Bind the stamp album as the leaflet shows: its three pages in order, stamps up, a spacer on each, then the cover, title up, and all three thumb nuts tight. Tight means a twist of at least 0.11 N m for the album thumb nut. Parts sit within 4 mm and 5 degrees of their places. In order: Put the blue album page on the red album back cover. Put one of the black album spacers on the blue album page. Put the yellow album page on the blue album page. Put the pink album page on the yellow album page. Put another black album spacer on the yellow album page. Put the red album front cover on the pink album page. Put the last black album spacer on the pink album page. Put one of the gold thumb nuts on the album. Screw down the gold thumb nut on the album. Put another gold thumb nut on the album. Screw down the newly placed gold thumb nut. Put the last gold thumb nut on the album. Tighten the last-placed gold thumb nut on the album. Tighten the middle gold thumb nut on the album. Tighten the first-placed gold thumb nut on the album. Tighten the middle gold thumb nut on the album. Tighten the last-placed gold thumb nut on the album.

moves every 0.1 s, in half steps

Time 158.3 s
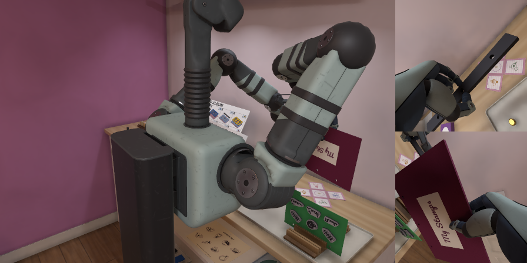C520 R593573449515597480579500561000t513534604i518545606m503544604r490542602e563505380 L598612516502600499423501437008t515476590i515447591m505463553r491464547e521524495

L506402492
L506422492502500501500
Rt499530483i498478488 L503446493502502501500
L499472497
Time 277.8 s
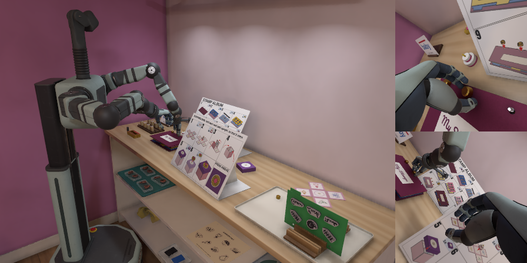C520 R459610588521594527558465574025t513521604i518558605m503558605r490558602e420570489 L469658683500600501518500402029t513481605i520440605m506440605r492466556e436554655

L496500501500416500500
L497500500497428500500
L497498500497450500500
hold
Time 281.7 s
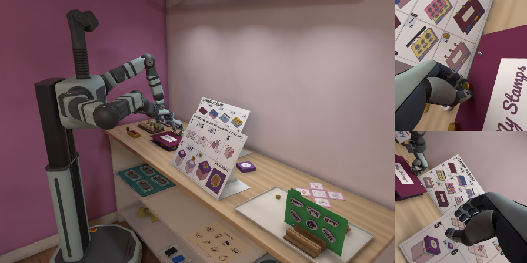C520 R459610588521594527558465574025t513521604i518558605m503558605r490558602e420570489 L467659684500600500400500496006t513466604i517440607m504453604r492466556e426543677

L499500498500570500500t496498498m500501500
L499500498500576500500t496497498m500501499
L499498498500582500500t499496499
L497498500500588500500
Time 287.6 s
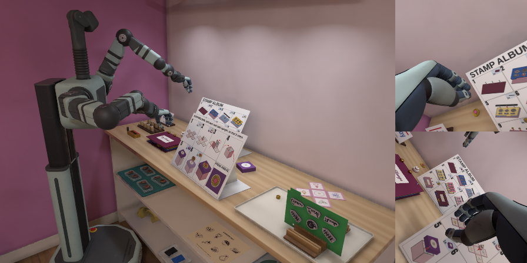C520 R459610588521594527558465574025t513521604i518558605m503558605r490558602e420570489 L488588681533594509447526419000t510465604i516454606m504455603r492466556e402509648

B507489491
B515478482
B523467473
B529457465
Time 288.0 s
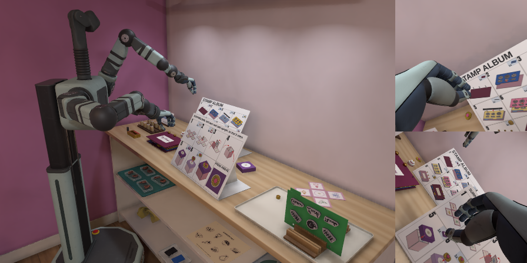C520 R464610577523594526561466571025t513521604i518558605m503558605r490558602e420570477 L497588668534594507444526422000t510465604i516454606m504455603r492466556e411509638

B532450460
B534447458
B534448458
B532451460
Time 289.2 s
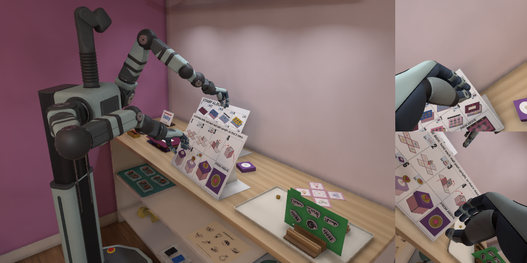C520 R482609508529594519576466555025t513521604i518558605m503558605r490558602e418570421 L536588589535594498427526437000t510465604i516454606m504455603r492466556e446509579

B541463461
B546459456
B547457454
B546459456
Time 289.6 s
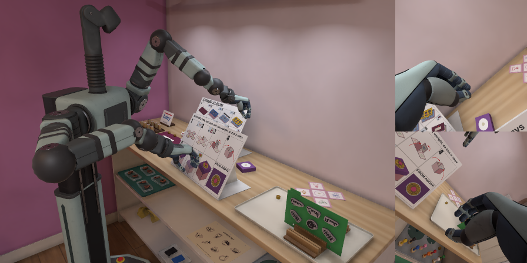C520 R492611471530594517583466544025t513521604i518558605m503558605r490558602e415570396 L556588544534594495419526447000t510465604i516454606m504455603r492466556e463509550

B541463460
B535469466
B527476474
B517485484
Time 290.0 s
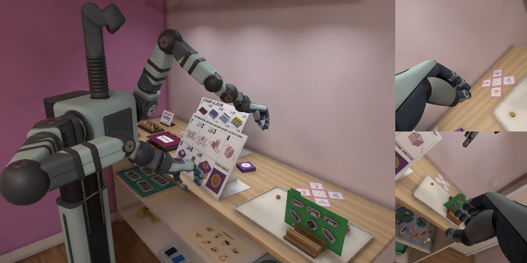C520 R495611443532594514587465536025t513521604i518558605m503558605r490558602e411570376 L565588509533594492414526456000t510465604i516454606m504455603r492466556e474509524

hold
hold
hold
hold
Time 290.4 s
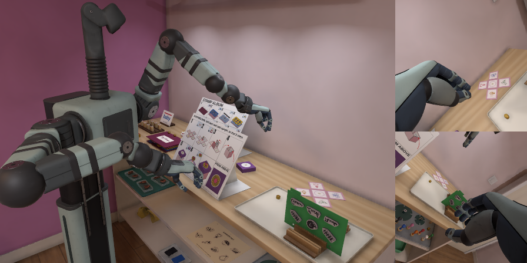C520 R494610442532594513587465536025t513521604i518558605m503558605r490558602e411570374 L566588508533594491414526456000t510465604i516454606m504455603r492466556e475509522

hold
hold
hold
hold
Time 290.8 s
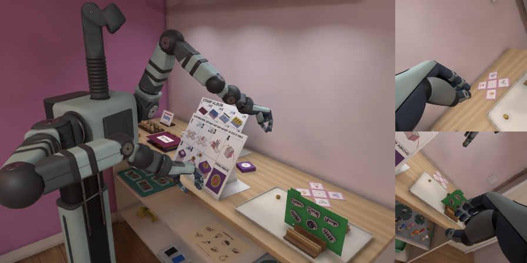C520 R495611440532594513587465535025t513521604i518558605m503558605r490558602e411570374 L566588506533594491414526456000t510465604i516454606m504455603r492466556e475509521

hold
hold
L511518505499500502500t503504501m501499501
L526542505498498504500t503507501i503496500m502495502
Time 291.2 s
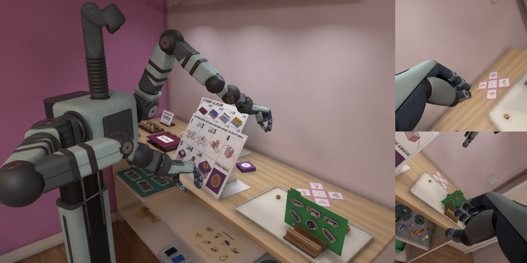C520 R495610441532594513587465535025t513521604i518558605m503558605r490558602e411570374 L567589507533594491414526456000t511465604i516454606m504455604r492466556e476510521

L540568508499498506500t502510501i503492500m501491502
L547584512499496506500t500511500i503489500m501489501
L549596512501496507500t500510500i501490500m500490500
L545602511503494508500
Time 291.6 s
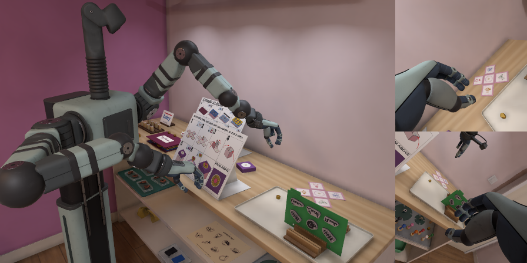C520 R495610441532594513587465535025t513521604i518558605m503558605r490558602e411570374 L576606509528596492414522454021t512477605i520444605m505443605r492466556e490520519

L539606510502494510500
L536606513503494514500
L530608515504496517500i500499500
L525608517505496519500
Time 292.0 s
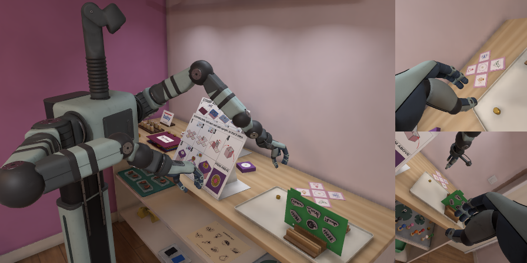C520 R495610441532594513587465535025t513521604i518558605m503558605r490558602e411570374 L584629511518598496414514451027t513481605i520441605m505440605r492466556e503538515

L517606521505496524500
L511596520504498526500
L506576516503498519500
L502552510502500512500
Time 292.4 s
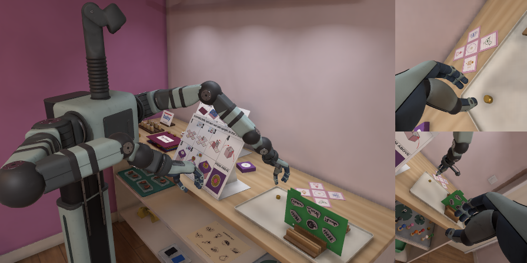C520 R495610441532594513587465535025t513521604i518558605m503558605r490558602e411570374 L587649515502600500414502450028t513481605i520440605m505440605r492466556e510555515

L498526504500500504500
hold
hold
hold
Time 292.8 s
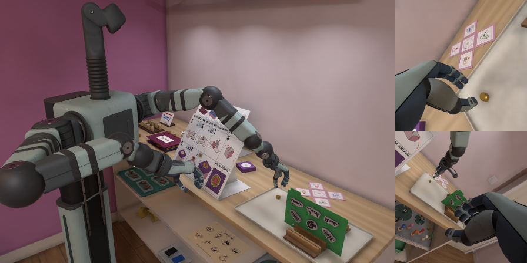C520 R495610441532594513587465535025t513521604i518558605m503558605r490558602e411570374 L587653515500600500414500450028t513481605i520440605m505440605r492466556e511559515

hold
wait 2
L499496502
hold
hold
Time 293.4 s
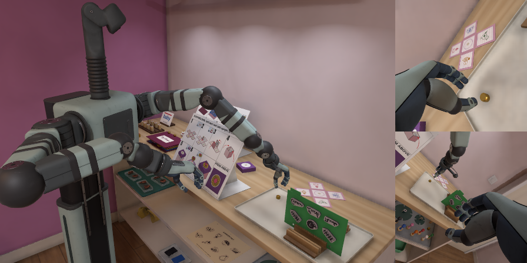C520 R495610441532594513587465535025t513521604i518558605m503558605r490558602e411570374 L587653515500600500414500450028t513481605i520440605m505440605r492466556e511559515

hold
L496520500
L496542498
L496550498
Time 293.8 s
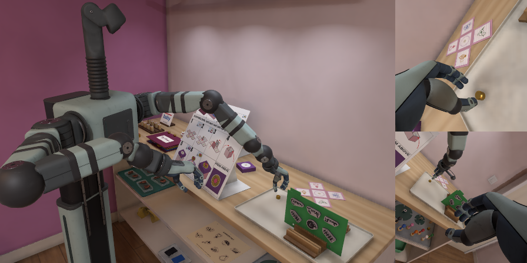C520 R495610441532594513587465535025t513521604i518558605m503558605r490558602e411570374 L587657515500600500414500449028t513481605i520440605m505440605r492466556e512562514

L498544499
L498538499
L497530501
L496516500
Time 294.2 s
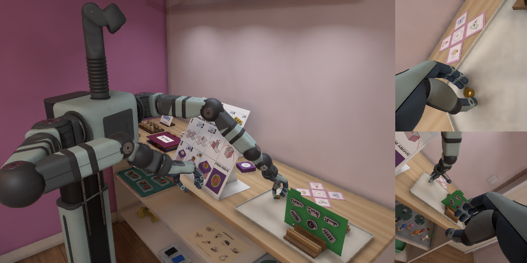C520 R495610441532594513587465535025t513521604i518558605m503558605r490558602e411570374 L587666515500600500414500450028t513481605i520440605m505440605r492466556e512570514

hold
L497498501
hold
Lt501492500i498505500m498505501
Lt501491500i498504500m498504501
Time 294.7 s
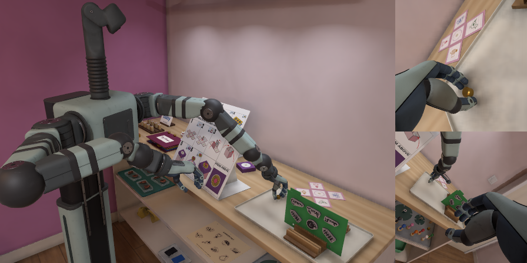C520 R495610441532594513587465535025t513521604i518558605m503558605r490558602e411570374 L587666515500600500414500450022t513477605i519442606m504442606r492466556e512571514

Lt501490500i499504501m498505501
Lt500492499i500504500m500506499
Li500505500
Lt500494499i500505499m500506498
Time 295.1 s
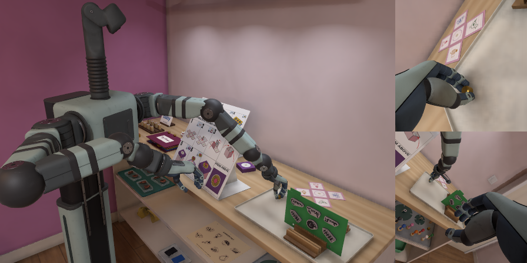C520 R495610441532594513587465535025t513521604i518558605m503558605r490558602e411570374 L587666515500600500414500450012t514471605i518446606m503447606r492466556e512571514

Lt500490498i499506499m500507498
Lt500486496i499507498
Lt500483495
Lt499483494
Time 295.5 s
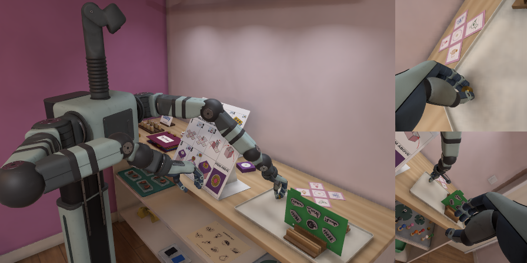C520 R495610441532594513587465535025t513521604i518558605m503558605r490558602e411570374 L587666515500600500414500450009t514469605i518447606m503447606r492466556e512571514

hold
hold
L497478501
L497456501
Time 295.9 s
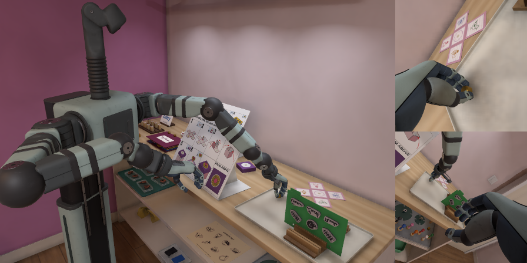C520 R495610441532594513587465535025t513521604i518558605m503558605r490558602e411570374 L587663515500600500414500450009t512468605i518446606m503446607r492466556e512569514

L497436503498496499500
L491424505498492499500
L485410509495484496500
L477402512492476494500
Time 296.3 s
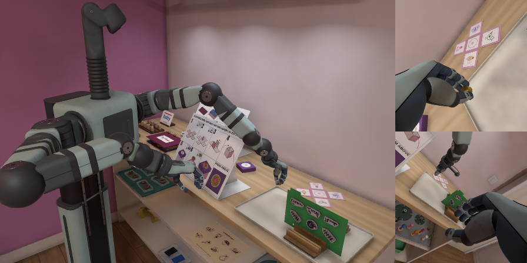C520 R495610441532594513587465535025t513521604i518558605m503558605r490558602e411570374 L585647516502600497418500442009t512468605i518446606m503446607r492466556e511555515

L472396514491472492500
L469396511491470492500
L466396507491470490500
L465398507493470491500
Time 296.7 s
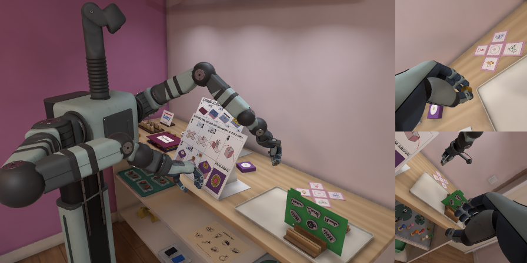C520 R495610441532594513587465535025t513521604i518558605m503558605r490558602e411570374 L579625517511599491432501426009t512468605i518446606m503446607r492466556e504537519

L461400505493472491500
L458400506494472489500
L455400504495472487500
L454402502497472488500
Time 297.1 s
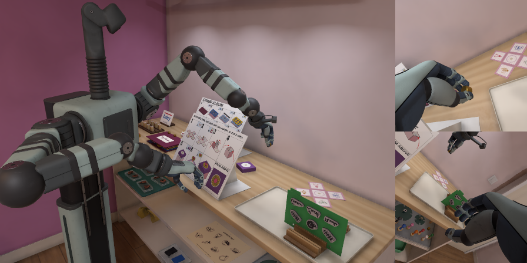C520 R495610441532594513587465535025t513521604i518558605m503558605r490558602e411570374 L571604518521597490449503414009t512468605i518446606m503446607r492466556e494523521

L457410499498474488500
L460420496499476491500
L467438497499480493500
L476458496501486494500
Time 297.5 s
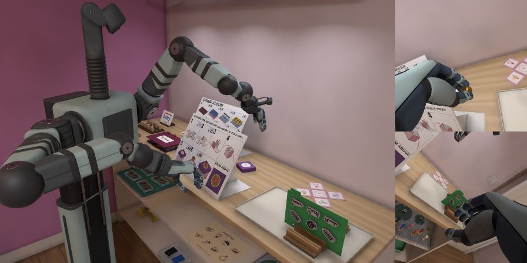C520 R495610441532594513587465535025t513521604i518558605m503558605r490558602e411570374 L564589517529595493464505407009t512468605i518446606m503446607r492466556e484515520

L487478499
hold
hold
hold
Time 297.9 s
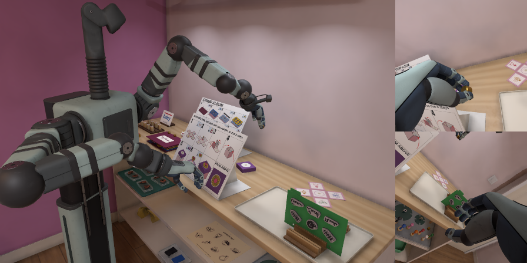C520 R495610441532594513587465535025t513521604i518558605m503558605r490558602e411570374 L563587517530595495465506406009t512468605i518446606m503446607r492466556e482514519

hold
hold
B499501501
B495506505
B488513512
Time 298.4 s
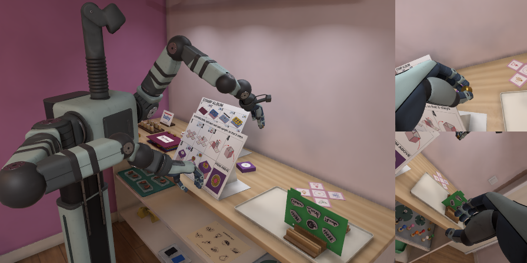C520 R495611443532594514587465536025t513521604i518558605m503558605r490558602e411570375 L563588519530595495466506406009t512468605i518446606m503446607r492466556e482514520

B481520518
B475527524
B469533530
B464538535
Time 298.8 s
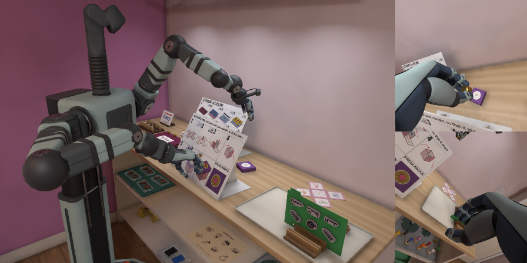C520 R494610467531594516584465543025t513521604i518558605m503558605r490558602e416570390 L556588548530595497474506404009t512468605i518446606m503446607r492466556e477514540

B460542539
B456545542
B453548545
B451550547
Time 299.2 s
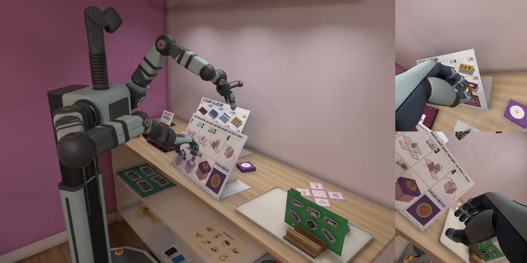C520 R490610504529594520578465553025t513521604i518558605m503558605r490558602e421570417 L541588592531595501486506401009t512468605i518446606m503446607r492466556e464514573

B450551548
B450551548
B451551547
B452549545
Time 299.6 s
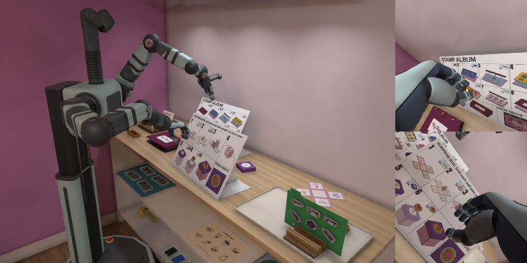C520 R480610545526594523570466563025t513521604i518558605m503558605r490558602e424570450 L518588640530595505500505400009t512468605i518446606m503446607r492466556e444514610

B455546543
B459542540
B464538535
B469533530
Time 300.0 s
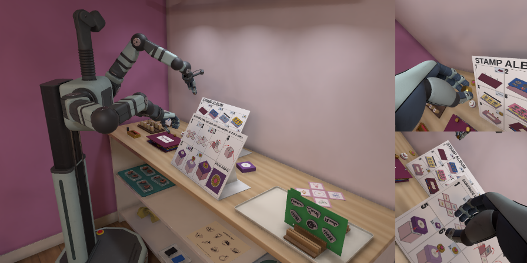C520 R467610577523594526562466570025t513521604i518558605m503558605r490558602e422570477 L494588675530595508511505401009t512468605i518446606m503446607r492466556e424514638

B474528525
B480521520
B486514513
B493507507
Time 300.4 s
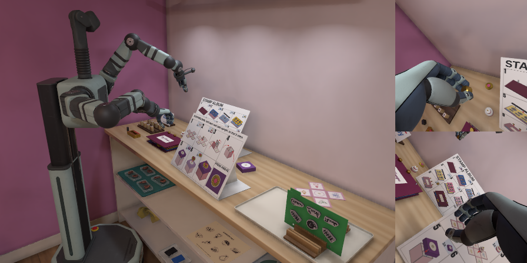C520 R460610591522594527558466574025t513521604i518558605m503558605r490558602e420570490 L482588691529595510516505401009t512468605i518446606m503446607r492466556e412514651

hold
hold
hold
hold
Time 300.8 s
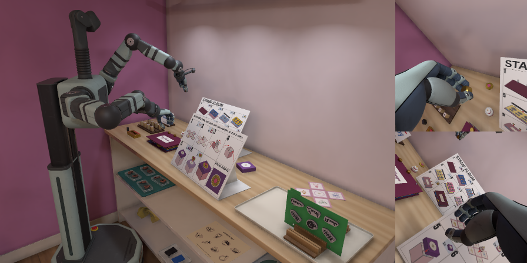C520 R461611590521594527558465573025t513521604i518558605m503558605r490558602e420570491 L483588690529595510516506401009t512468605i518446606m503446607r492466556e411514652

hold
hold
hold
hold
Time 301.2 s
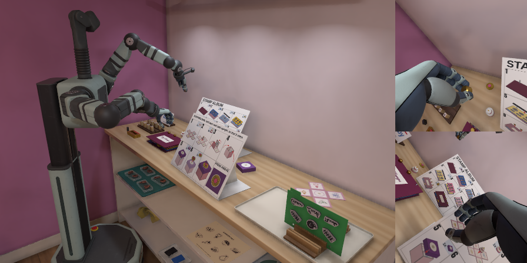C520 R460610590522594527558465574025t513521604i518558605m503558605r490558602e420570491 L482587690529595510516506401009t512468605i518446606m503446607r492466556e411514652

hold
hold
Ri500501500
Rt510505500i501513501m500505502r500501500
